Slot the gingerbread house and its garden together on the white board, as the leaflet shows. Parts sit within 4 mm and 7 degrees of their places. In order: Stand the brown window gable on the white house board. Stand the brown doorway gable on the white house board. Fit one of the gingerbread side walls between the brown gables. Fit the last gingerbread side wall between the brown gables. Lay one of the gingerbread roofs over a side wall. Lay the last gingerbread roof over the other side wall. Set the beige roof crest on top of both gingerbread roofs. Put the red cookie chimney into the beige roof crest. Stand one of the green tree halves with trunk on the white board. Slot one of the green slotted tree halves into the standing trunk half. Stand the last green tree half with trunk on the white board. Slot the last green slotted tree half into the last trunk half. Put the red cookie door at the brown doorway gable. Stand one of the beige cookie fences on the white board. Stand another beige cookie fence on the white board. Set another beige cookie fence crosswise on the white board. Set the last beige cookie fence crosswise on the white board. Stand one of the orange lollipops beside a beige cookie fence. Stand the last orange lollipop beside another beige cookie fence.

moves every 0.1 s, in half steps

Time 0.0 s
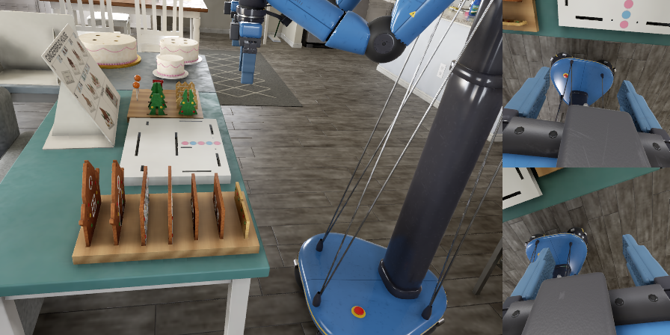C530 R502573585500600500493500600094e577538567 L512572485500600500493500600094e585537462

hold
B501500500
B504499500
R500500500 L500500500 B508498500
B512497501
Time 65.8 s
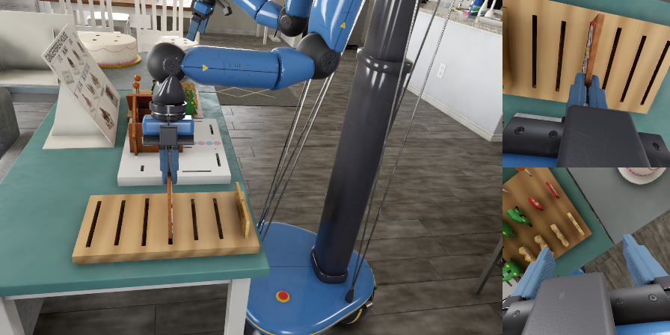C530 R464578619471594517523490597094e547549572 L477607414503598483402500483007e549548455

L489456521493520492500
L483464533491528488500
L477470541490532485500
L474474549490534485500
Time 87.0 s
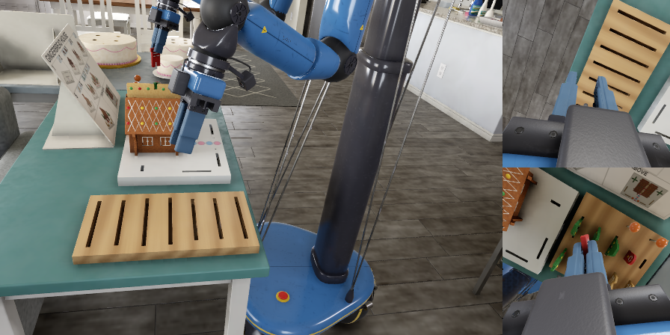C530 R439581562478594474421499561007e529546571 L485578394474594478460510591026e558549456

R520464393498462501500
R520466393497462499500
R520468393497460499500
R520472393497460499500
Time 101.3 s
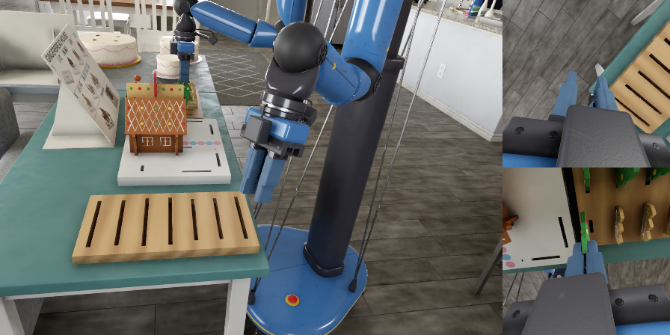C530 R461600555497600501473498596007e541558560 L518586374481594472438510577026e572557453

R434452429506466509500
R431458422504464511500
R431462422504464511500
R432464419504464511500
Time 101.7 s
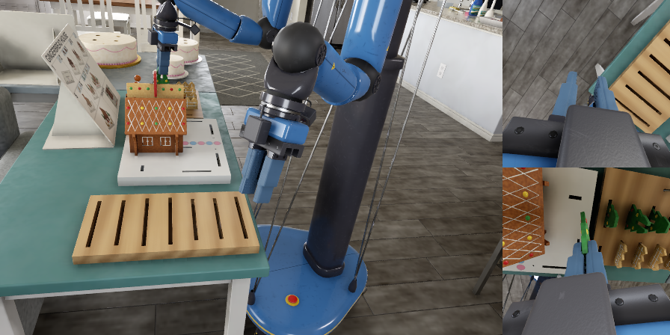C530 R446590538489599504448491585007e526557556 L518586374481594472438510577026e572557453

R433468417504464511500
R434472414504464509500
R437474411504464509500
R444480406502462510500
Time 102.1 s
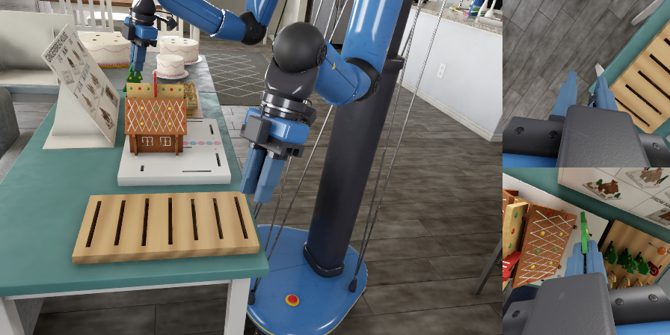C530 R432584519481598503428484567007e512553548 L518586374481594472438510577026e572557453

R454486400501462508500
R472496395500462504500
R486508392496462501500
R500518390495462498500
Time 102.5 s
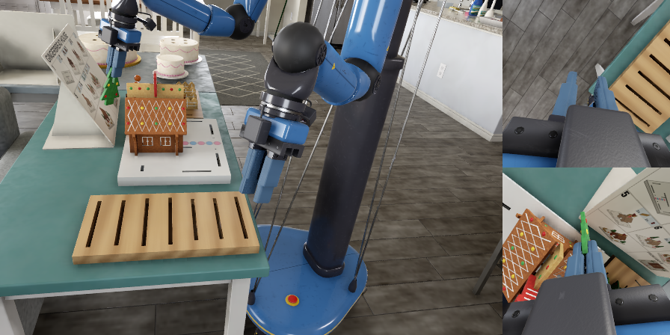C530 R424583496477597497412481543007e503548538 L518586374481594472438510577026e572557453

R513524390494462496500
R525532394496464495500
R536538400497464493500
R549546412501464491500
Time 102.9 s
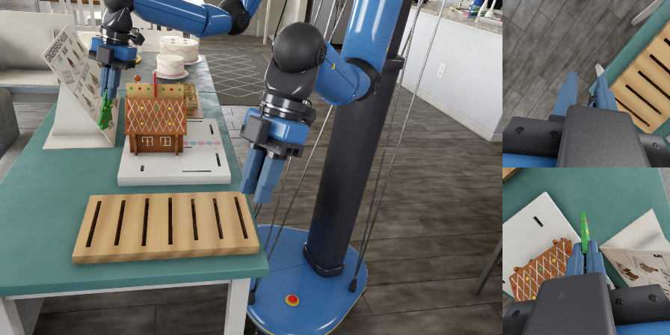C530 R429590472484598489403486517007e500543528 L518586374481594472438510577026e572557453

R559554425505464490500
R571560451508466488500
R577560476512470487500
R564550505515476488500
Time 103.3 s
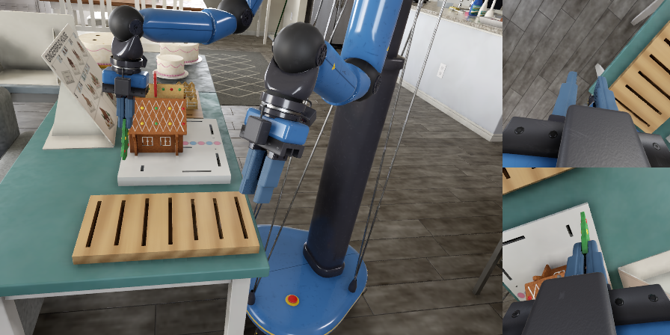C530 R444603460495600493401494491007e502541522 L518586374481594472438510577026e572557453

R545534521513480490500
R524520518509488494500
R507510508
R500504500
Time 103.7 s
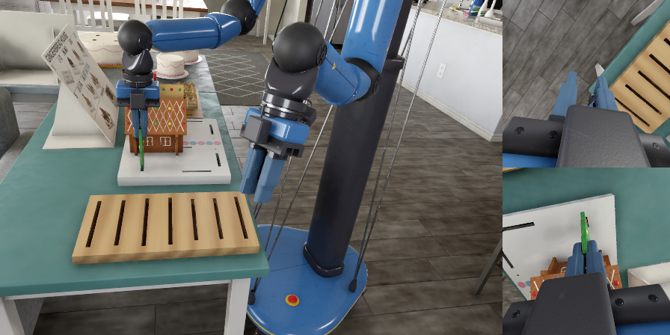C530 R450608463500600500402500481007e504542522 L518586374481594472438510577026e572557453

hold
hold
hold
hold
R499502503
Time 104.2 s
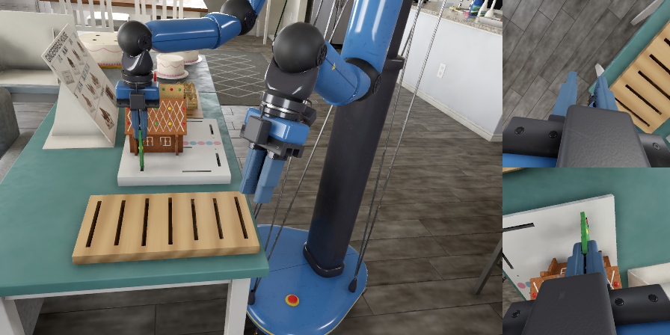C530 R450609463500600500402500481007e504542522 L518586374481594472438510577026e572557453

R498506501
R500508500
R500506500
R500506500
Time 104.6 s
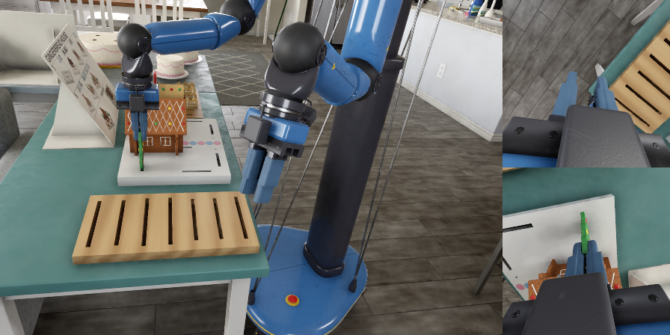C530 R450610463500600500402500481007e504542522 L518586374481594472438510577026e572557453

R500504500
R500504500
R501506502
R501508502
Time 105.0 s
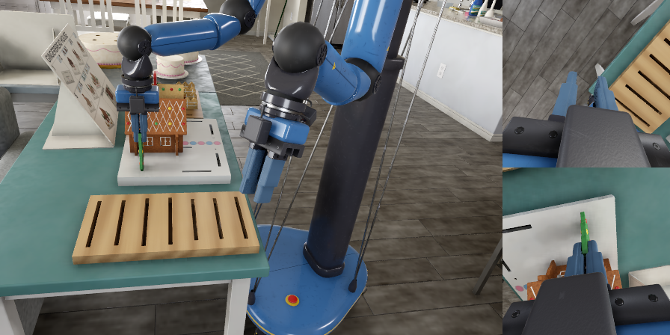C530 R450611463500600500402500481007e503542522 L518586374481594472438510577026e572557453

R500510500
R500510500
R500510500
R500510500
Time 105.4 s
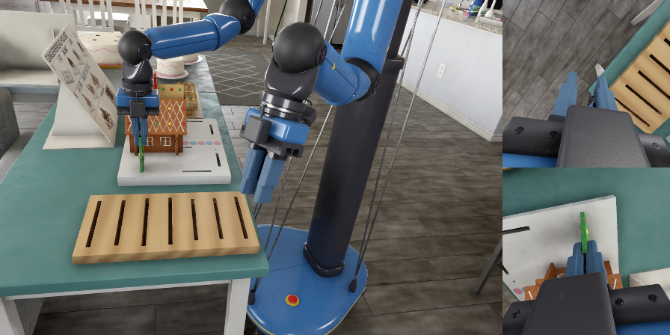C530 R450613463500600500402500481007e503541521 L518586374481594472438510577026e572557453

R500508500
hold
hold
R502500499500500500519
hold
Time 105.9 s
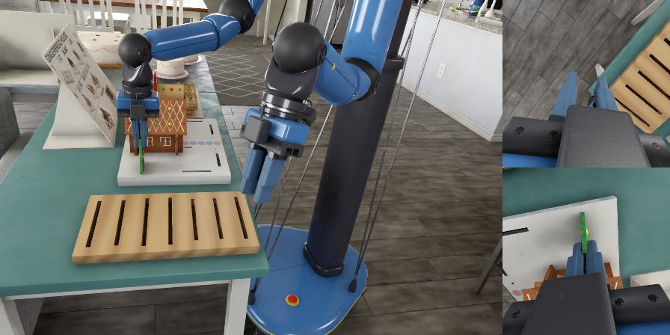C530 R450615463500600500402500481007e503541521 L518586374481594472438510577026e572557453

hold
hold
hold
hold
R499494503
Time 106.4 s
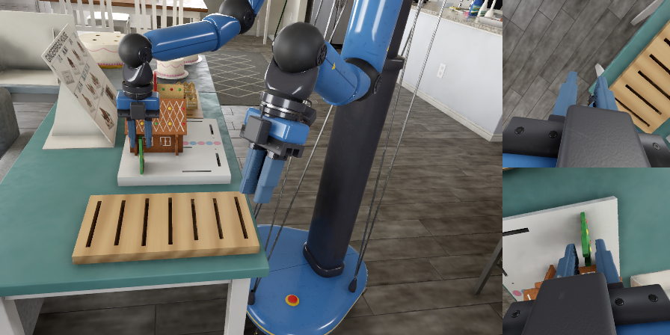C530 R450615463500600500402500481026e503541521 L518586374481594472438510577026e572557453

R499470503500508500500
R500444504501518502500
R496430517499526503500
R490424530497532503500
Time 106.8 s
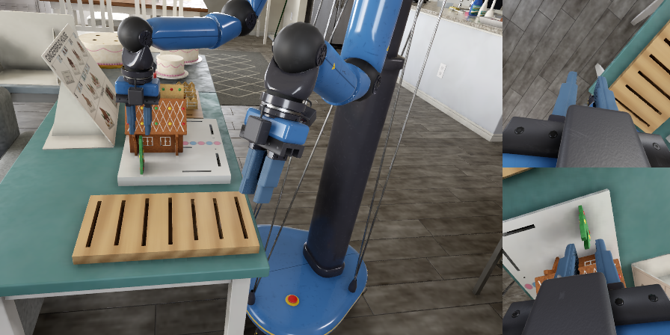C530 R449604465498600500400498493026e505543524 L518586374481594472438510577026e572557453

R484426541495534504500
R477430552493536505500
R474436564493538505500
R470442572493538505500
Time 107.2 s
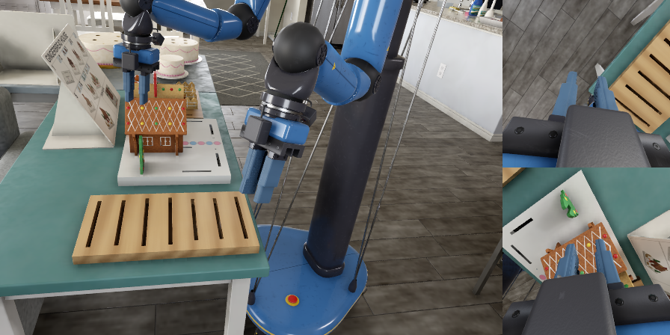C530 R445589476494600496402495521026e506547531 L518586374481594472438510577026e572557453

R469454579493538505500
R468466583493538505500
R470478589495538504500
R474492594496538501500
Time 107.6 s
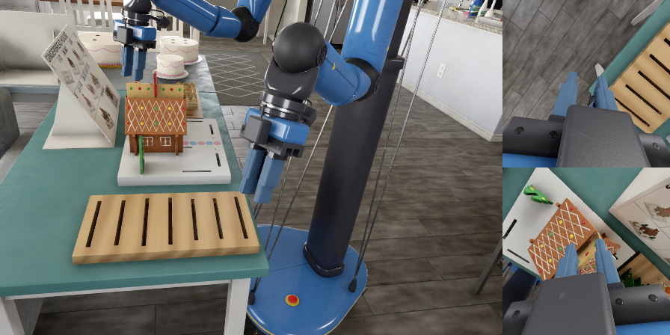C530 R438581494489599493413494548026e507550540 L518586374481594472438510577026e572557453

R480510598497536499500
R485522598499536496500
R489534599500538496500
R494544599502538495500
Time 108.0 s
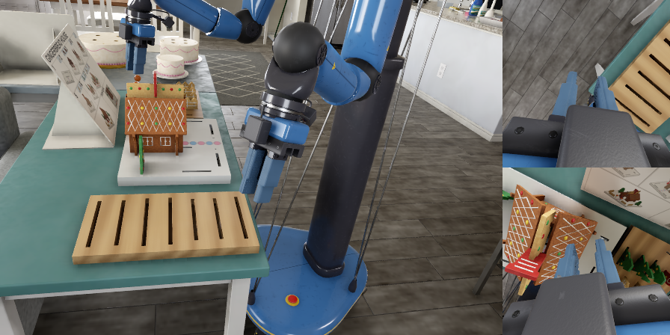C530 R434585516489599494430497571026e511553548 L518586374481594472438510577026e572557453

R497550598503538492500
R500554592503538490500
R500556588502536493500
R502556583502536493500
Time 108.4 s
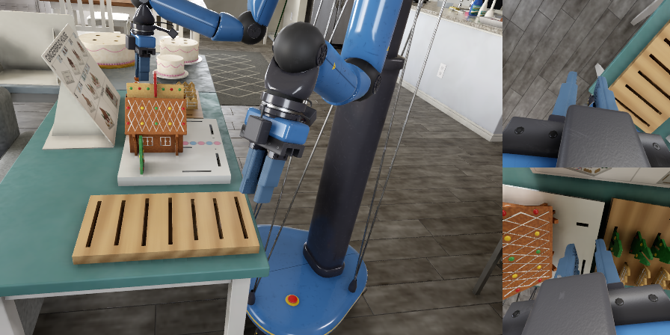C530 R434597537494600497453500588026e514554555 L518586374481594472438510577026e572557453

R503554574503534492500
R504548565503532492500
R505540552502528495500
R505532539501522497500
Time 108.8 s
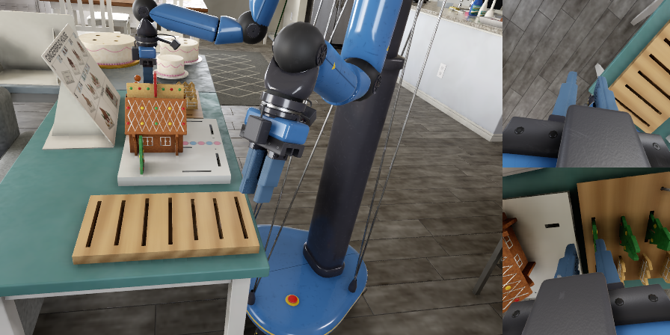C530 R435607550499600499474500597026e515555558 L518586374481594472438510577026e572557453

R502520523
R500508506500504500500
R500502500
hold
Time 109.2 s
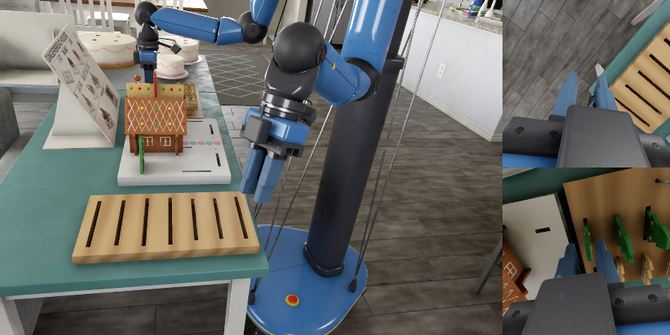C530 R435611554500600500482500598026e515555558 L518586374481594472438510577026e572557453

hold
R500514500
R500528500
R500532500
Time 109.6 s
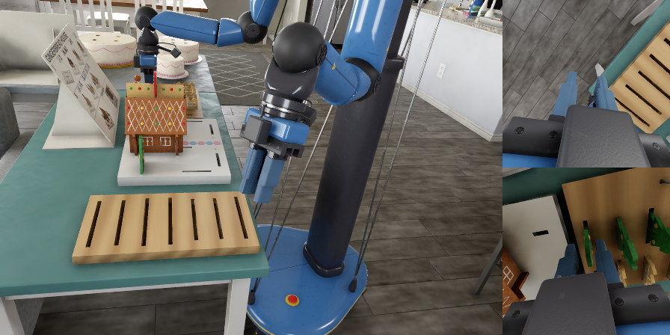C530 R435615554500600500482500598026e515555558 L518586374481594472438510577026e572557453

R500530500
R500522500
R500512500
hold
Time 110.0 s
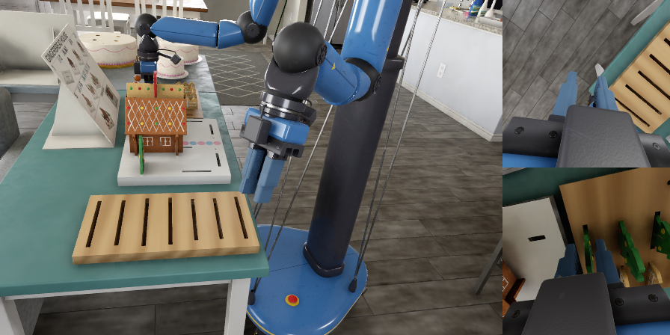C530 R435619554500600500481500598026e514555558 L518586374481594472438510577026e572557453

hold
R500500500500500500482
hold
hold
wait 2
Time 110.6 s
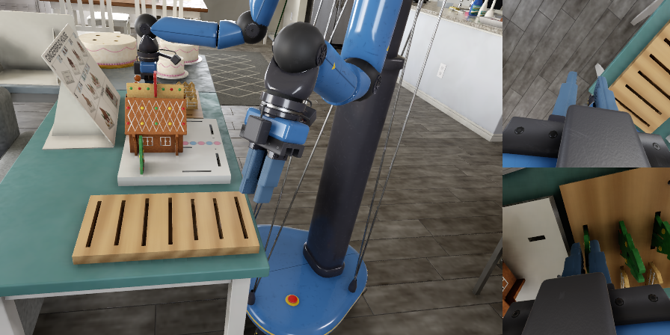C530 R435620554500600500481500598007e514555558 L518586374481594472438510577026e572557453

hold
hold
hold
R500486500
R500472500
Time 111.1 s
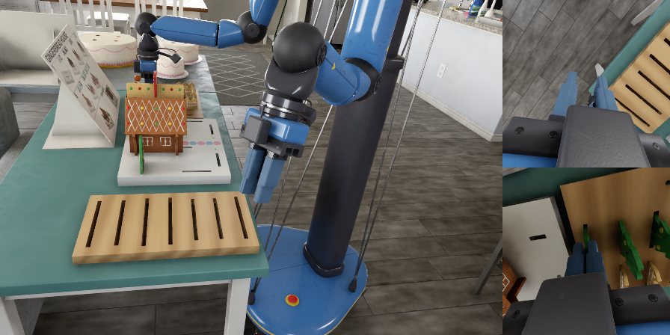C530 R435617554500600500481500598007e514555558 L518586374481594472438510577026e572557453

R500458500
R499448496
R487438473499500503500
R473430446497500508500
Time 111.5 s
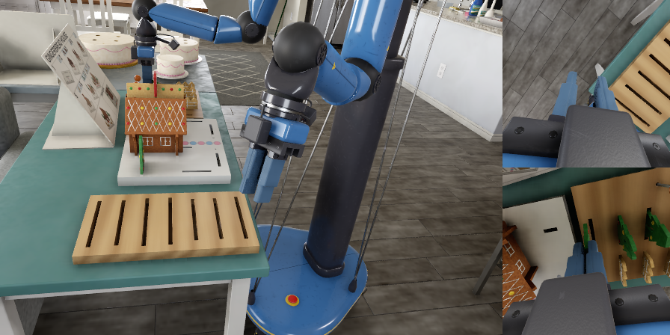C530 R433605550498600499481501598007e514554558 L518586374481594472438510577026e572557453

R463434427495500510500
R456442416495500510500
R454446411494500513500
R455450406494500513500
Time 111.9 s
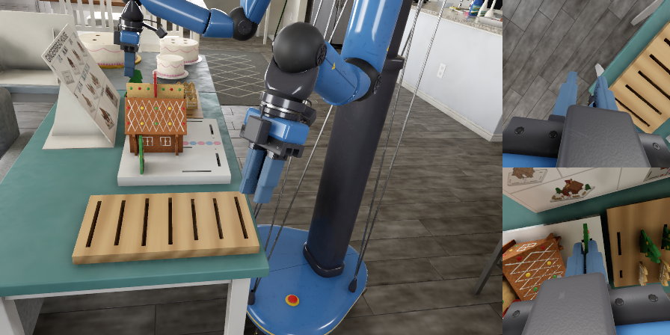C530 R423592531489599495482502598007e507552553 L518586374481594472438510577026e572557453

R458456405492500514500
R462458403492500514500
R470464400494500511500
R478468395493500509500
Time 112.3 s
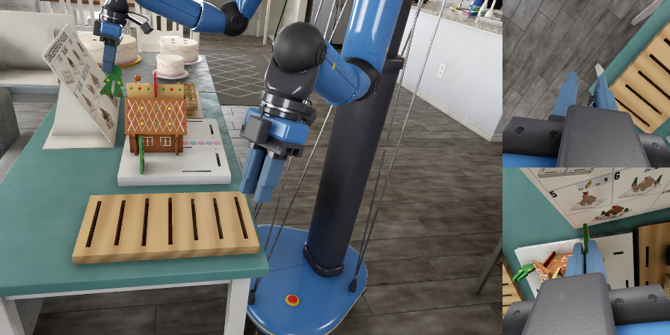C530 R415584509480598491481505598007e499548545 L518586374481594472438510577026e572557453

R494476391493500505500
R509482391494502500500
R528490395496502495500
R545498401500500489500
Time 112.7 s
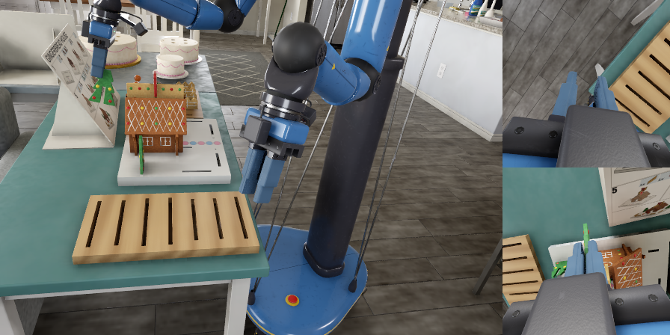C530 R419581485481598488483508598007e496543534 L518586374481594472438510577026e572557453

R562510411504500488500
R575520421507498484500
R584526429511498483500
R583528437511498483500
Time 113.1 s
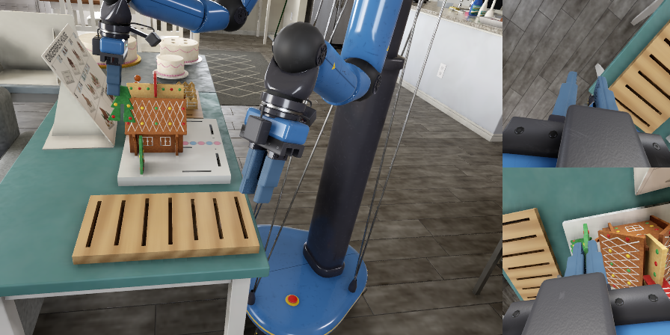C530 R436586468493600495482504598007e498541525 L518586374481594472438510577026e572557453

R568528454509498486500
R549522470508498488500
R526514485
R507508495501500497500
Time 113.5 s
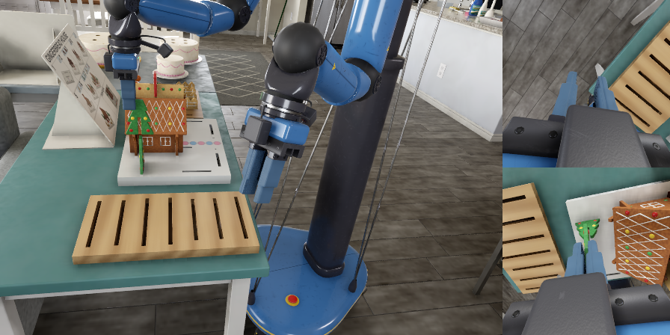C530 R445590462500600500482500598007e500539520 L518586374481594472438510577026e572557453

hold
hold
hold
hold
R503502501
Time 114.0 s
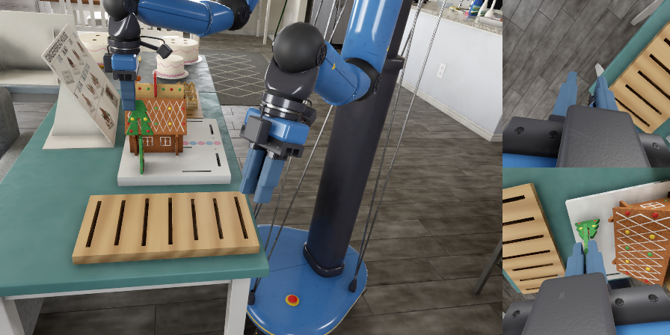C530 R445590462500600500482500598007e500539519 L518586374481594472438510577026e572557453

R503506501
R500508500
R500510500
R500510500
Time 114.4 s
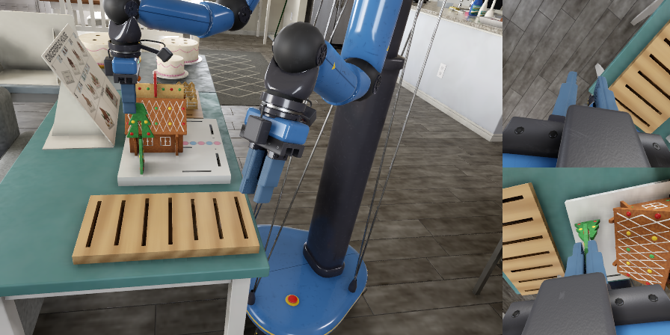C530 R445593462500600500482500598007e500539520 L518586374481594472438510577026e572557453

R500510500
R500510500
R500510500
R501510502
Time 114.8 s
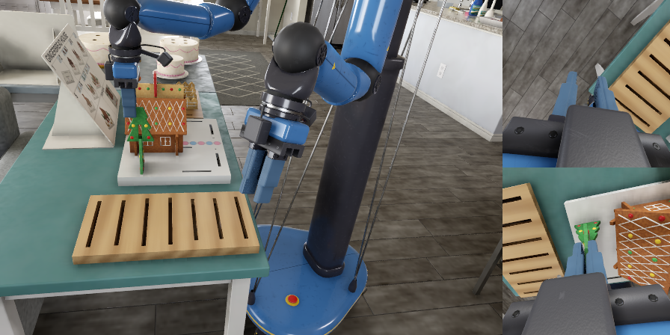C530 R445595462500600500482500598007e500539520 L518586374481594472438510577026e572557453

R500510500
R500510500
R500510500
R500510500
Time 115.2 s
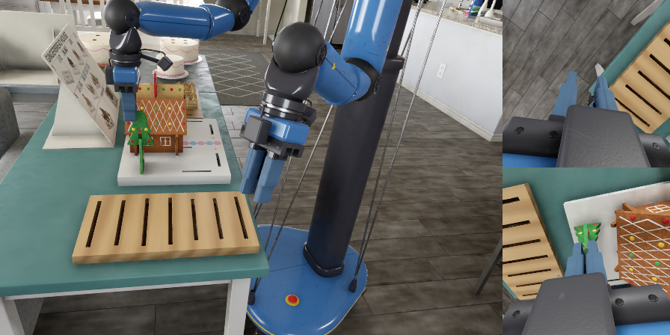C530 R445598462500600500482500598007e500539520 L518586374481594472438510577026e572557453

R500510500
R500510500
R501510502
R501510502
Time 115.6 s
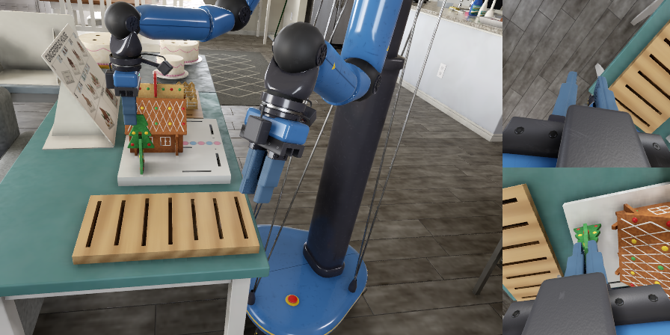C530 R445600462500600500482500598007e500539520 L518586374481594472438510577026e572557453

R500512500
R502510499
R502510499
R500510500
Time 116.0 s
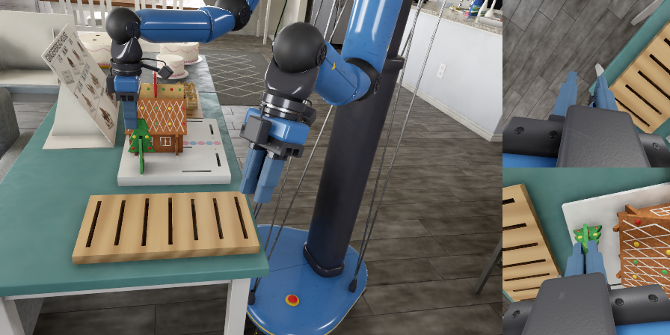C530 R445602462500600500482500598007e500539520 L518586374481594472438510577026e572557453

R500508500
R500506500
R500506500
R500504500
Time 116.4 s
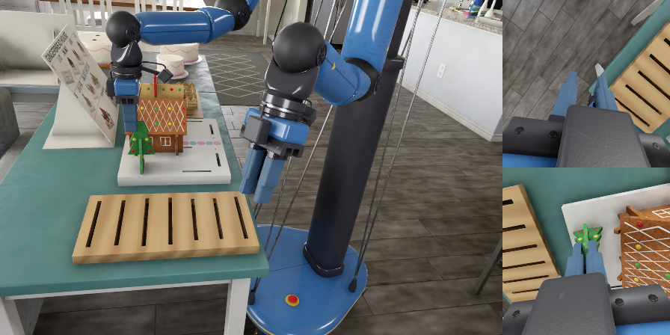C530 R445604462500600500482500598007e500539520 L518586374481594472438510577026e572557453

R500506500
R500508500
R500510500
R501510502
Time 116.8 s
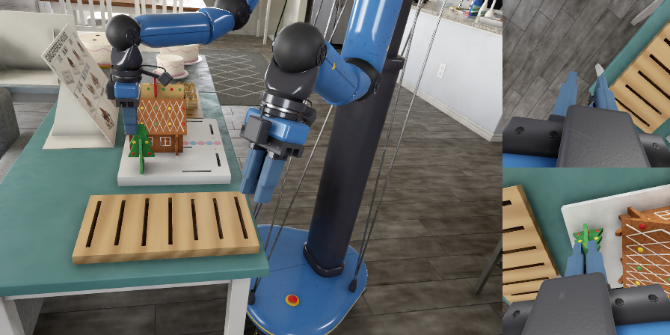C530 R445606462500600500482500598007e500539519 L518586374481594472438510577026e572557453

R501510502
R500510500
R500510500
R500510500
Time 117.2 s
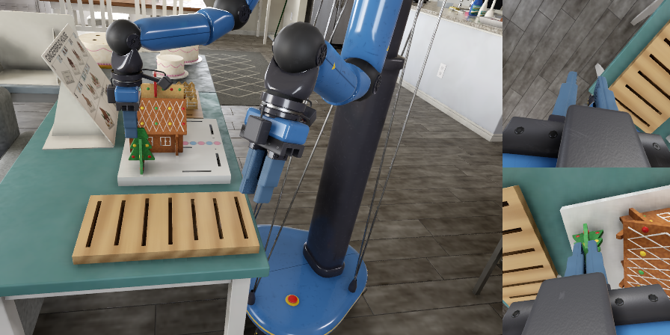C530 R445609462500600500482500598007e499538519 L518586374481594472438510577026e572557453

R501512502
R500510500
R502510499
R502510499
